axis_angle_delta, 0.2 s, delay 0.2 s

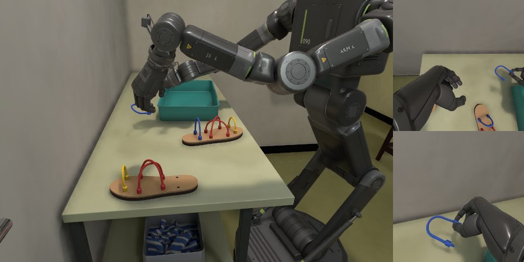R 625 -279 120, 59 20 -78, 62 -73 28, 0, tips 15 37 124, 16 58 125, 6 44 66, -9 40 58, -21 40 53. L 615 2 219, -36 -54 -76, -88 -6 46, 28, tips 15 -26 124, 21 -68 125, 4 -68 125, -13 -68 122, -28 -71 109. Base. Camera 722 735 454, -28 -86 -42, -95 31 1

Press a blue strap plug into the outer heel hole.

right position: -1.3 10.0 4.6; rotation: 0.13 -0.96 -0.25 17.5; gripper: 0.0; thumb: 0.2 1.2 -0.4; index: 0.2 -1.1 -0.4; middle: 0.0 0.0 -0.3; ring: -0.1 0.1 -0.1; little: 0.0 0.1 -0.2
left position: -0.7 -1.0 -1.3; gripper: 2.8; thumb: 0.0 0.0 0.0; index: 0.0 0.0 0.0; middle: 0.0 0.0 0.0; ring: 0.0 0.1 0.0; little: 0.0 0.0 0.0
base: 0.0 0.0 0.0
